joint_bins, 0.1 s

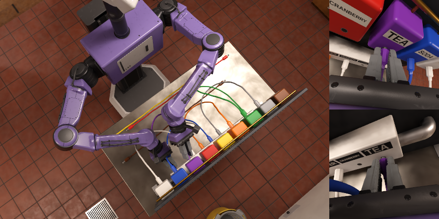R joints 111 51 55 114 17 57 89, 622 -192 109, 83 6 -56, -6 -98 -19, 15. L joints 105 8 88 83 32 75 78, 625 -118 275, 80 -27 -53, -3 -91 42, 15. Torso joints 735. Base. Camera 594 -211 1345, -17 13 -98, 64 77 -1

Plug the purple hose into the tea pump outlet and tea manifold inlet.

125 124 129 121 131 124 128 1 131 131 129 135 131 133 127 1 128 128 128 128
